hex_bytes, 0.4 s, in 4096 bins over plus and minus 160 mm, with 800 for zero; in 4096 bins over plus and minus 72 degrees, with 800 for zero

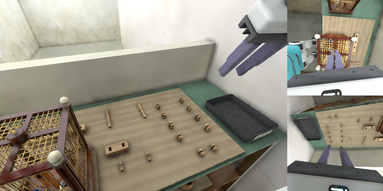R 235 160 323, -5 87 49, -100 0 -9, 39. L -355 195 193, -1 100 0, -55 0 84, 5. Base. Head -25 37. Camera 588, 0 60 80, 100 0 0

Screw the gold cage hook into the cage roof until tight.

800800800800800800B2F63F78D8688027FC93BFFF800800800800800
